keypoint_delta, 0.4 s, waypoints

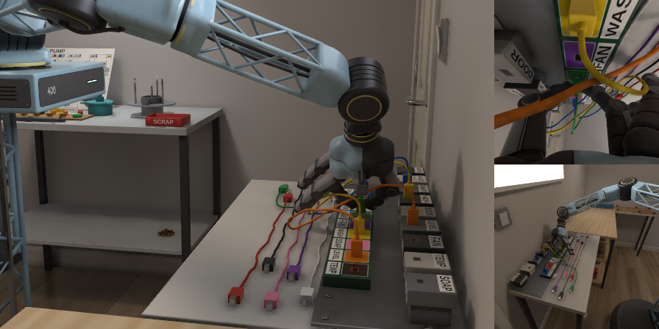R 219 338 1172, 13 82 56, -98 1 21, 11, tips 0 -17 175, 30 115 164, 0 16 178, -30 115 164. Base. Camera 394, 0 22 97, 100 0 0

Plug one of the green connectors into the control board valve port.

R500513502490500503511500498t500531483i500487508m500453470r500486509 B500500500
